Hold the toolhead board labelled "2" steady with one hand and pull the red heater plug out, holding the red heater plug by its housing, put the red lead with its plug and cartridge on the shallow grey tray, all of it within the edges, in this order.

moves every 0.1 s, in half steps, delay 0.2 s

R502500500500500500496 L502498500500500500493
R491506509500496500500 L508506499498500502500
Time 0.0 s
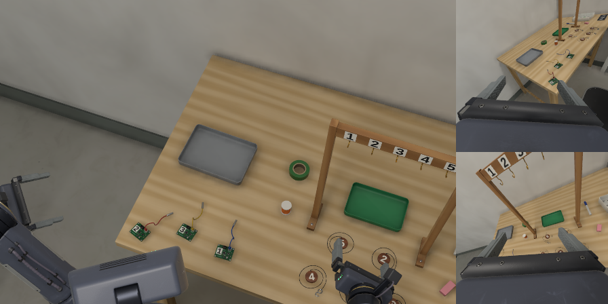C558 R566837392513548587587537467110e502789292 L380872449581538544533533412110e373791391

R476518526500492498490 L516520499494500503479
R459532545499486494500 L526534500491498506500
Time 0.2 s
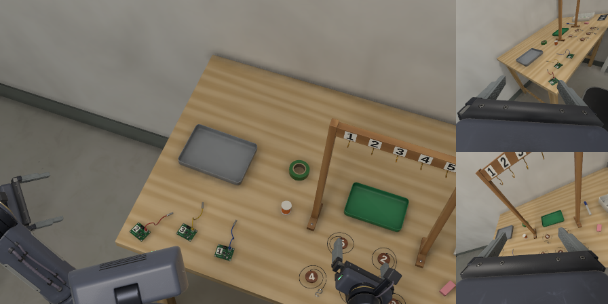C558 R566837393512548587587537468110e502789292 L381872449581538544533533411110e373790391

R445540560499480492483 L535544500487498508476
R438546567501478492500 L538550500485498510500
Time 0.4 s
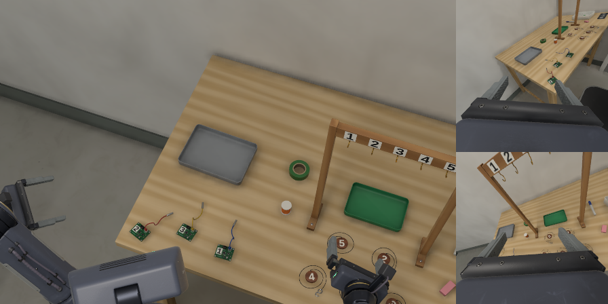C558 R561841398508548587590535472100e506788292 L383876449580541543533531411089e373791392

R435548571501476492493 L541554502485498510486
R436546569499476494500 L538552500485498508500
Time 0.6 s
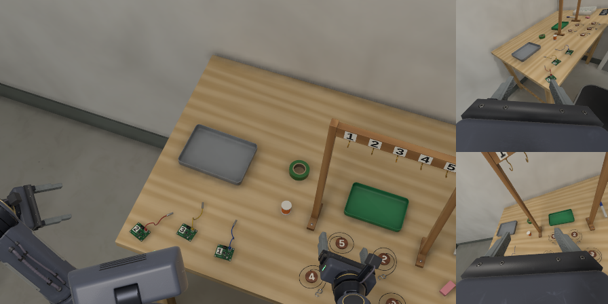C558 R554846405502548588593532480093e514788293 L387881449578546541532527409075e374791393

R436544567499478494500 L536550500485498508500
R439544563501480492493e592488568 L535546500485498508487
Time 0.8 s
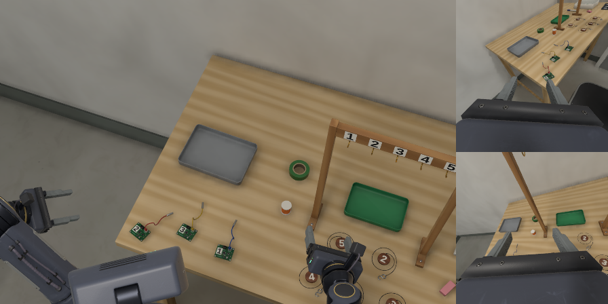C558 R547851413496548588595530489086e525786297 L392887449577551539532523408062e374791394

R446540553501480492500 L532542499487498508500
R447538549499482494494 L530540497489498508486
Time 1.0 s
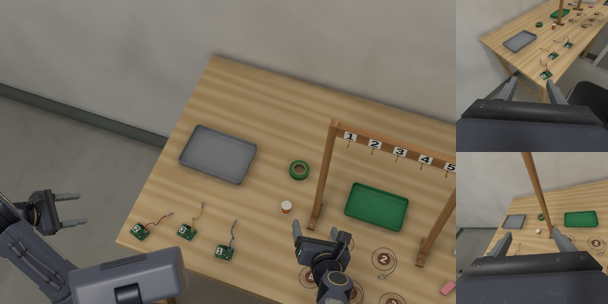C558 R540856420490548587596527496079e536785304 L395893450575555537532519407049e374792396

R442542552499480494500 L532544499489498508500
R432548558499478492493 L536550500485498510486
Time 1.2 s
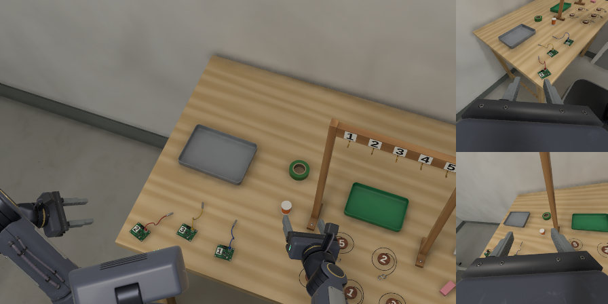C558 R535860426485549586597525502073e540783314 L399897449573559535532516407035e374793398

R428550556501478492500 L538552500485498510500
R423550551501478492493 L538550498485498510487
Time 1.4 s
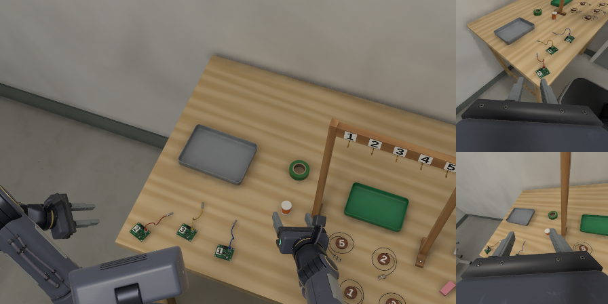C558 R527865432480550584597522510066e541780328 L403903450570563532532512406021e374794401

R420550543501478492500 L538550498485498508500
R417550538501476492493 L538550498485496508493
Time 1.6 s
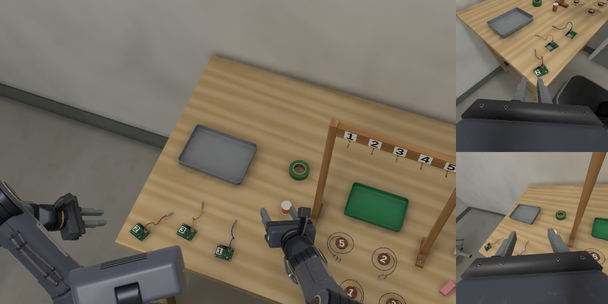C558 R519871438474551582596519518059e540779343 L407909450568568529533508406008e374796405

R414552530501476494500 L530542497487498508500
R411552525501476494494 L524532498491498508500
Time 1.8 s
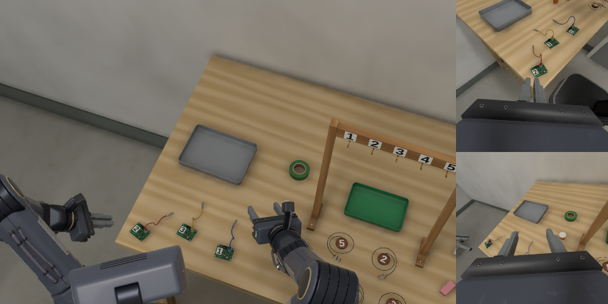C558 R510877443469552579595516527052e537780356 L411915450565571526534503406000e374799409

R410554519499476492500 L514518498
R411552512499478492493 L506504497498500500500
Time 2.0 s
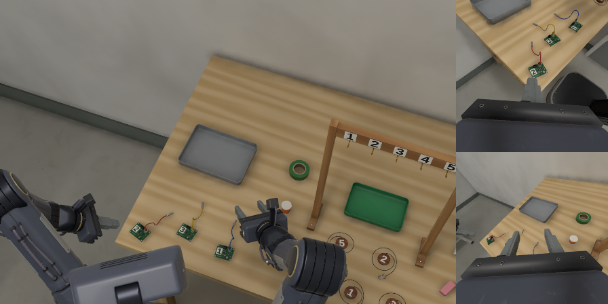C558 R500883446463553576593513535046e532782368 L414918450563574524534501406000e374801412

R408552505501478492500
R405552499501476492493
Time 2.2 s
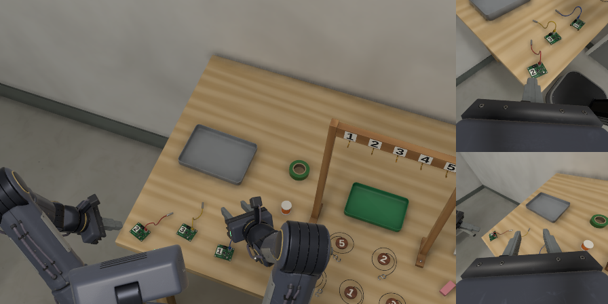C558 R490889448459555573590511543039e526785377 L414919450563574523534500406000e374801412

R406552495499476492500
R407552491499476492493
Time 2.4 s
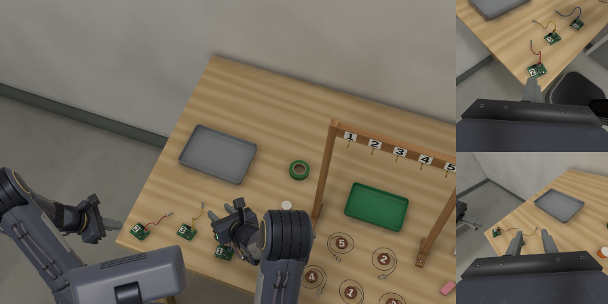C558 R479895448454556569586508551032e518788384 L414919450563574523534500406000e374801412

R409550490501478494500
R407550489501478494494
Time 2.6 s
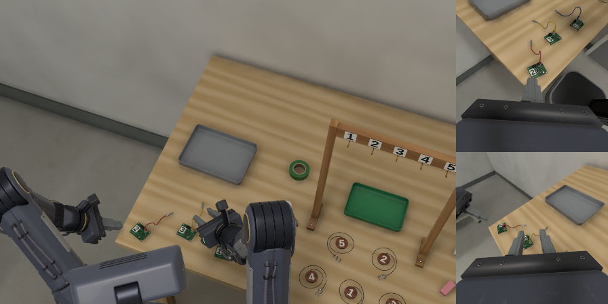C558 R469901448450558564581505558025e510792390 L414919450563574523534500406000e374801412

R409550488499476492500
R409550490499476492496
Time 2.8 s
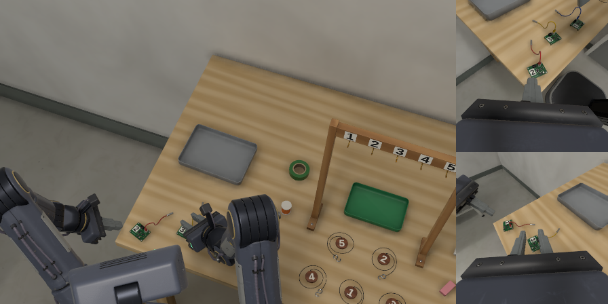C558 R458907447446559560576503565019e502797394 L414919450563574523534500406000e374801412

R424542492499480494500
R442532491499486496500
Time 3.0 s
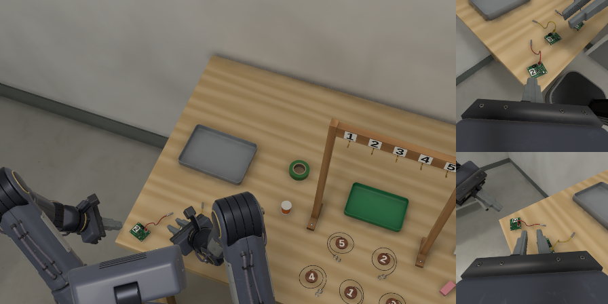C558 R448912446443561554570501572015e495801397 L414919450563574523534500406000e374801412

R466516493500492498500
R487504496
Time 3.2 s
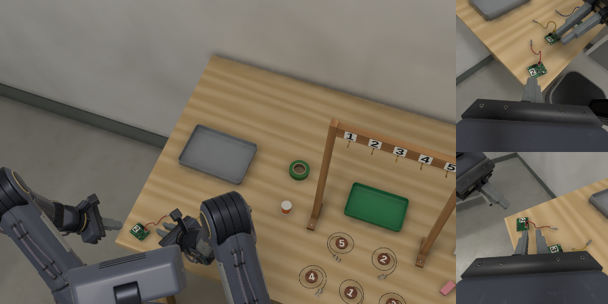C558 R441916445441563551565500576015e490804399 L414919450563574523534500406000e374801412

hold
hold
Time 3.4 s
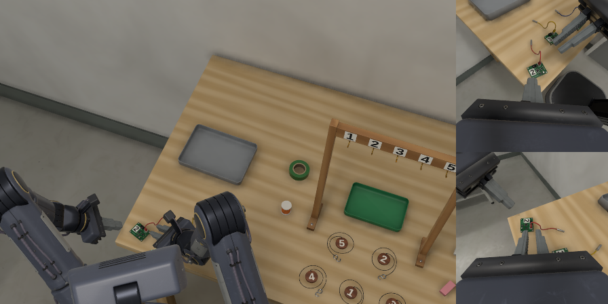C558 R440917445440563550565500576015e489805399 L414919450563574523534500406000e374801412

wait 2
R504498497 L502498498
R504496497 L501498496
hold
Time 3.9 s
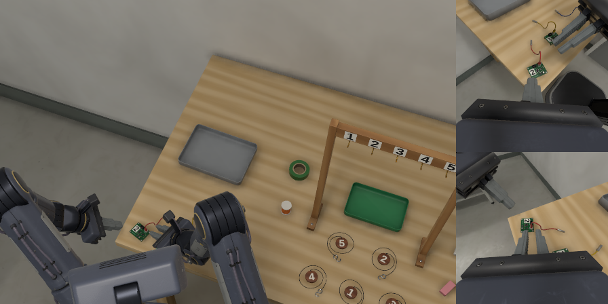C558 R440917445440563550565500576015e489805399 L414919450563574523534500406000e374801412

R502498498 L502498498
hold
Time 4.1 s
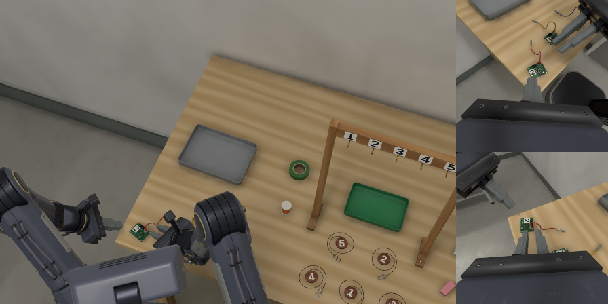C558 R440917445440563550565500576015e490805399 L414919449563574523534500406000e374801412

hold
R498502498 L519508503
R494504501 L536518508
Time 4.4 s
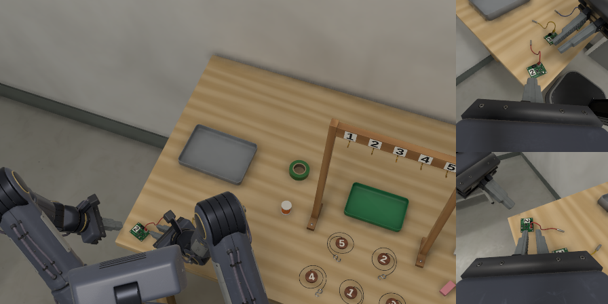C558 R440917445440563550565500576015e490805399 L415919450563574523534500406000e374801412

R491508506 L549526512
R489510506 L549530512
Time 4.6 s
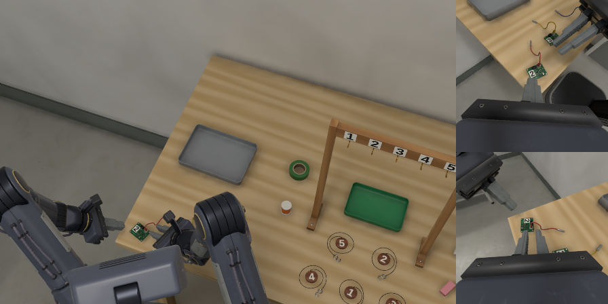C558 R439917445440563550565500576015e489806399 L418921451563574523534500406000e374803415

R488510504 L532528507
R488510504 L514524502
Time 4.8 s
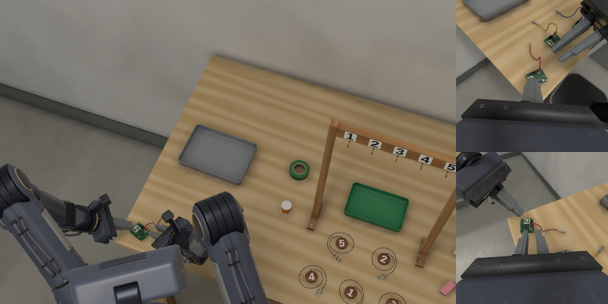C558 R438919446440563550565500576015e488807400 L424925452563574523534500406000e374807419

R489510506 L504518497
R489510506 L502516498
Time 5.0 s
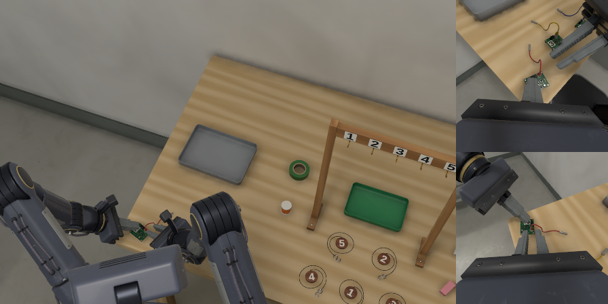C558 R436920447440563550565500576015e486808400 L425928453563574523534500406000e373810421

R490508504 L502514498
R492506503 L502518498
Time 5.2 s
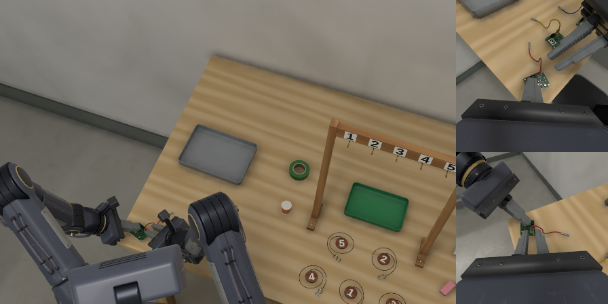C558 R435921448440563550564500576015e485810401 L425929453563574523534500406000e372811421

hold
hold
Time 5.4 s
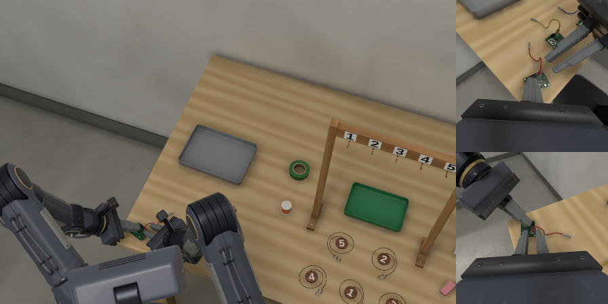C558 R434922448440563550565500576015e484811401 L425929453564573523534500406000e371811421

hold
R493506507
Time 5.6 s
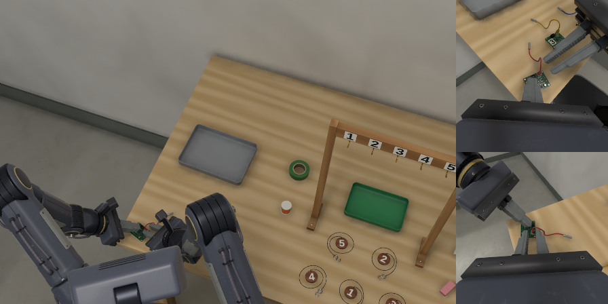C558 R434922448440563550565500576015e484811401 L425929453564573523534500406000e371812421

R486514514
R484516517
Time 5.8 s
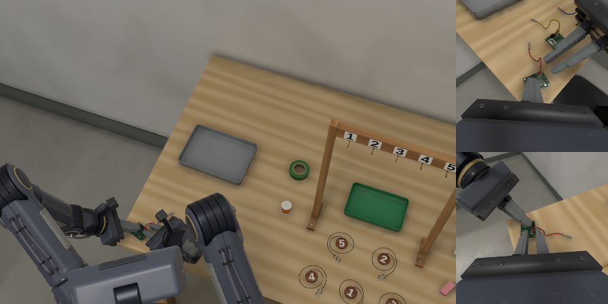C558 R433923449440563550565500576015e484812402 L425929453564573524534500406000e371812421

R487514510
R491508508
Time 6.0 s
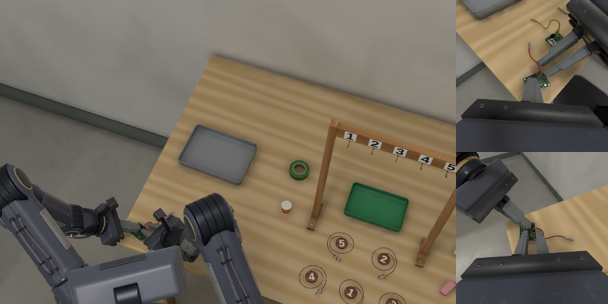C558 R431925451440563550565500576015e483814403 L425929453564573523534500406000e371812421

R496504503
R500500502
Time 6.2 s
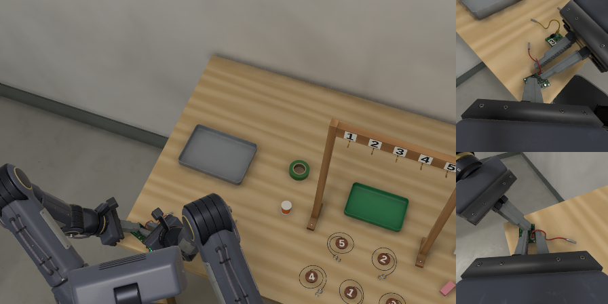C558 R430926452440563550565500576015e482815403 L425929453564573523534500406000e371812421

hold
R500498500
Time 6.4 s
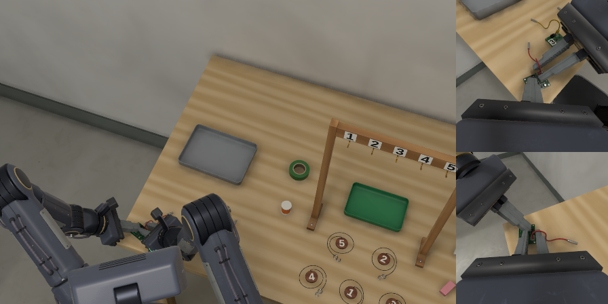C558 R430926452440563550565500576015e482816404 L425929453564573523534500406000e371812421

R500498498500500500485
hold
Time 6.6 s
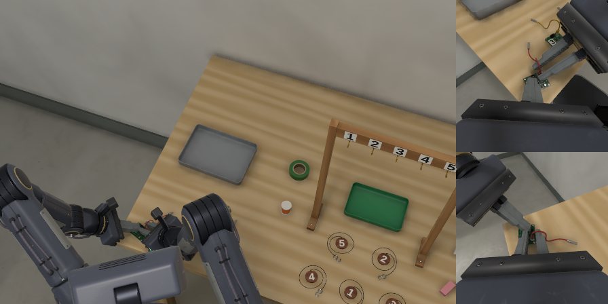C558 R430926452440563550565500576015e482816404 L425929453564573523534500406000e371812421

hold
hold
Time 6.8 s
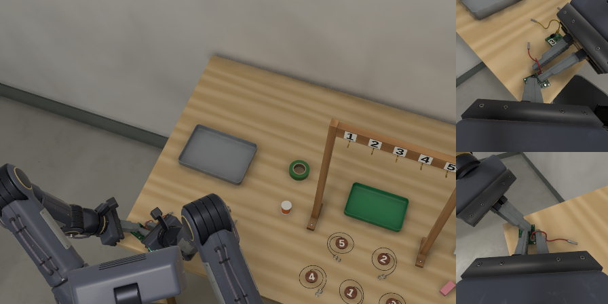C558 R430926452440563550565500576014e482816404 L425929453564573523534500406000e371812421

hold
hold
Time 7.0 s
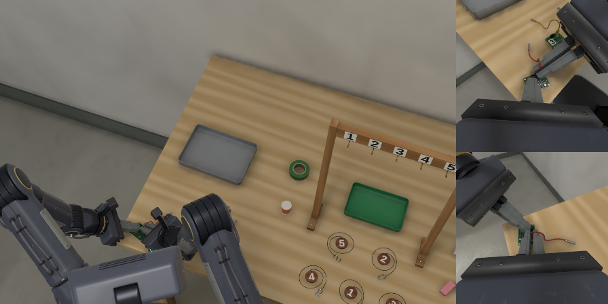C558 R430926452441563550565500576004e482815404 L425929453564573523534500406000e371812421

hold
hold
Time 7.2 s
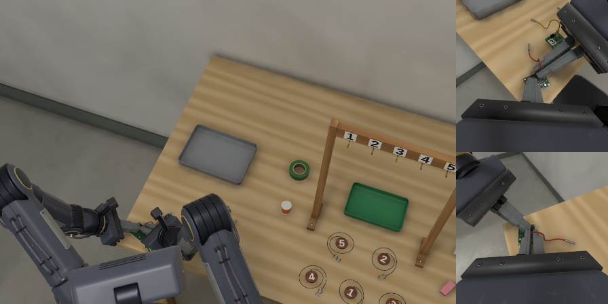C558 R430926452441563550565500576004e482815404 L425929453564573523534500406000e371812421

hold
R500496498
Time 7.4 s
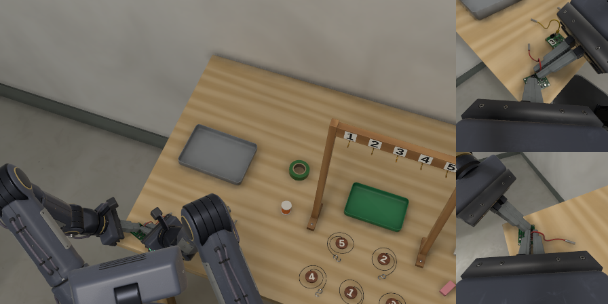C558 R430926452441563550565500576004e482815403 L425929453564573523534500406000e371812421

R500492498
R500486498
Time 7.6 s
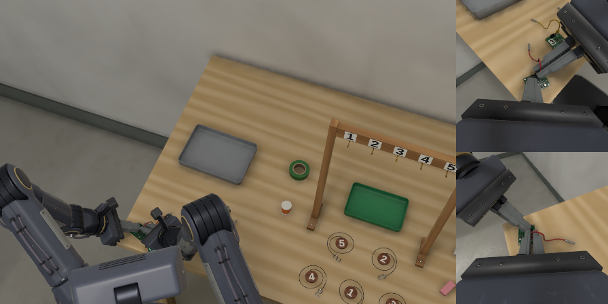C558 R430926452441563550565500576004e482815403 L425929453564573523534500406000e371812421

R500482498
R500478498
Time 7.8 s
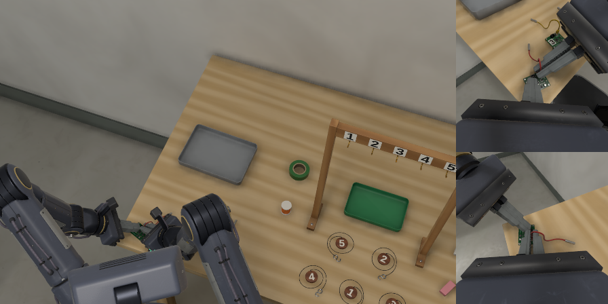C558 R430926452441563550565500576004e482815403 L425929453564573523534500406000e371812421

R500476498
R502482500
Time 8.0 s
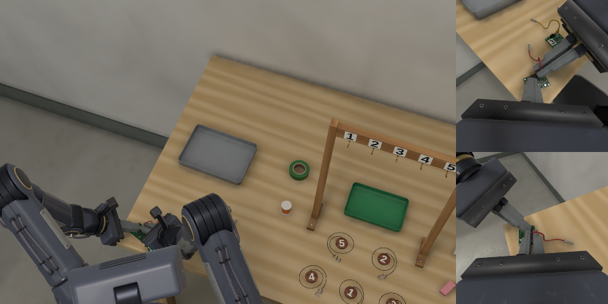C558 R430924452441563550565500576004e483813402 L425929453564573523534500406000e371812421

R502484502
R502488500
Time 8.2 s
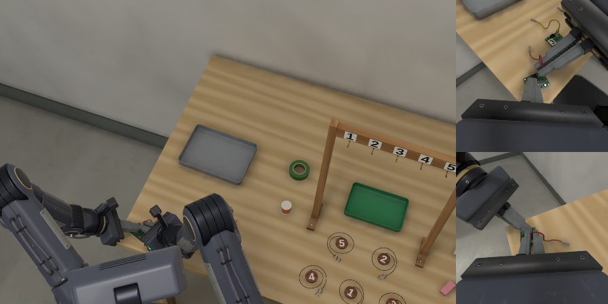C558 R430922452440563550564500576005e483812402 L425929453564573523534500406000e371812421

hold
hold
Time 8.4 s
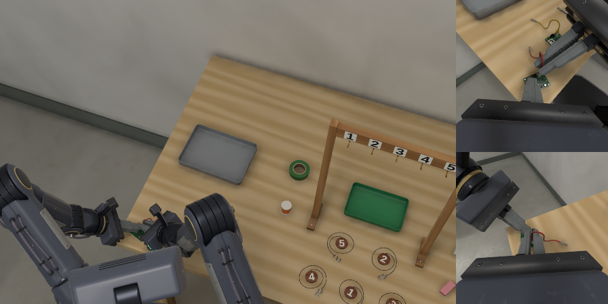C558 R430921452440563550565500576006e484811401 L425929453564573523534500406000e371812421

hold
hold
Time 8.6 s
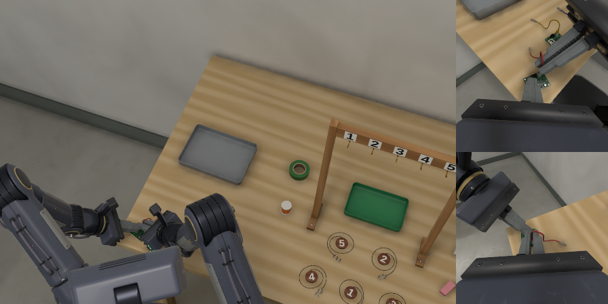C558 R430920452440563550565500576004e484811401 L425929453564573523534500406000e371812421

R507476503500504498500 L500504498
R513450504498510498500e500456464 L498488498499500504513
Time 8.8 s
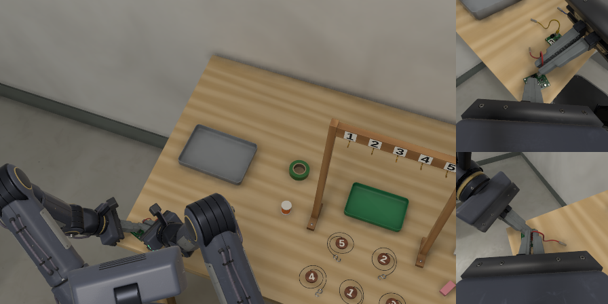C558 R430920452440563550565500576004e484811401 L425929453564573523534500406000e371812421

R517424503495514497500e494438440 L485460492
R520410509493516495500e499432429 L471436484500500502530
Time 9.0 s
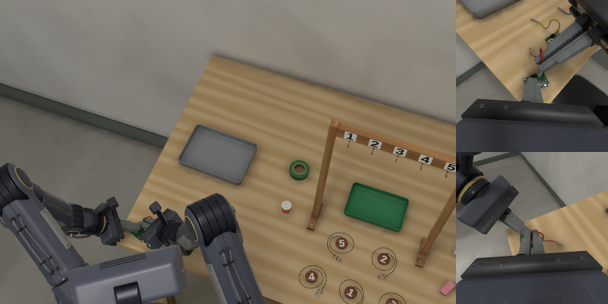C558 R431915453443564552567501574004e484806397 L425928453563574523534500406000e372810421

R533412527493518495500e520444446 L458426480
R544430548495520495500e550464482 L456428481500500500540
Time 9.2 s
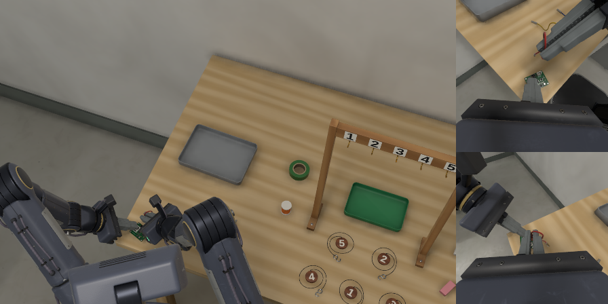C558 R433906454447566553571501570004e484799390 L422921451563574523534500406000e375803416

R552458569493520495500e566490520 L463440484
R556486582493520497500e564514542 L474456488
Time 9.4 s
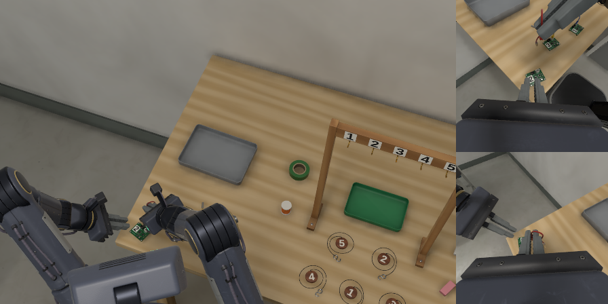C558 R438898459452568555577501564004e490794387 L417913450563574524534501406023e377796409

R557498588495520497500 L485476494
R556500586495520497500
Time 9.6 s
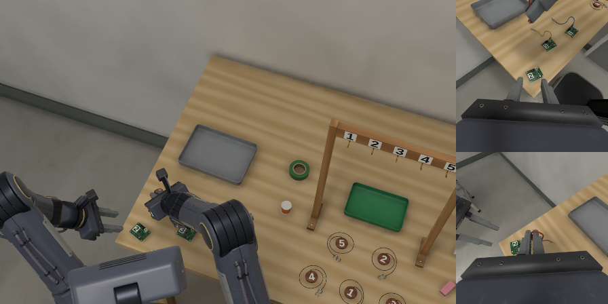C558 R444896468457570557581502558004e497795391 L414909448563574523534501406040e379793404

R556502584493518497500
R559502588493518497500
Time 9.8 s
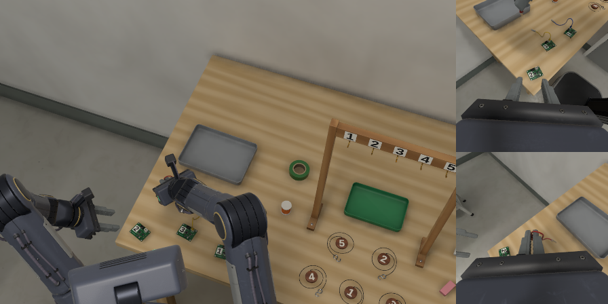C558 R448896475461572558584502554004e500797394 L413907448563574523534500406040e379792403

R558502584495518497500
R558500584495520495500
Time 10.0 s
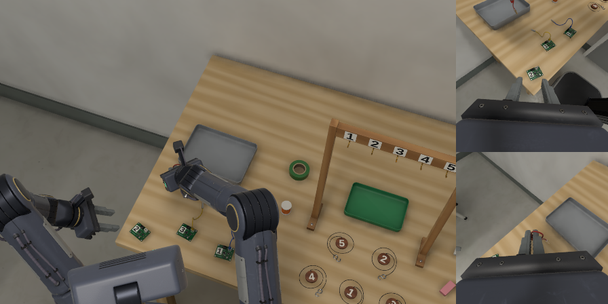C558 R456896487468574558589502546004e509804402 L413908448563574523534500406040e379792403

R558500584493520495500
R556504584493520497500
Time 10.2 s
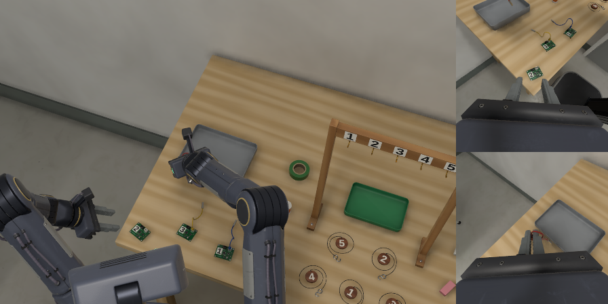C558 R462897497473576559592501540004e513809406 L413908448563574523534500406040e379792403

R554516582495518497500e496566539
R546530572497516496500
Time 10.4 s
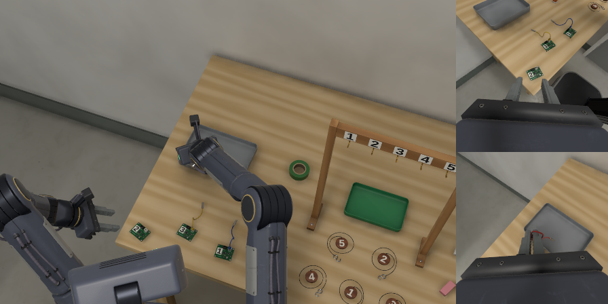C558 R468897506479578558595501532004e515816411 L413908448563574523534500406040e379792403

R528552548
R510570523
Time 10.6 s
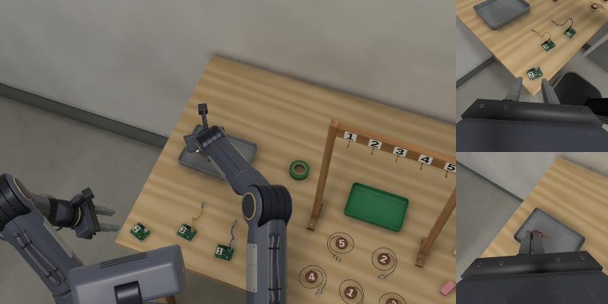C558 R474901515483580558596501527004e514823415 L413908448563574523534500406040e379792403

R499580506502500500500
R493580497
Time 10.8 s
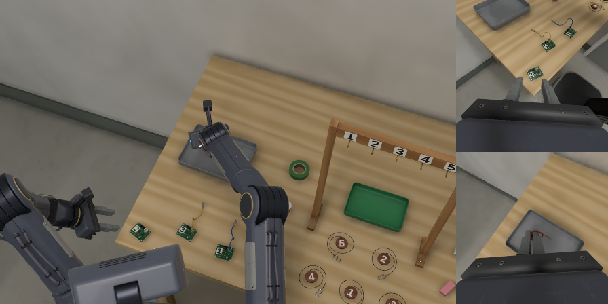C558 R475908518484580558597500526004e513830418 L413908448563574523534500406040e379792403

R493568495
R495554497
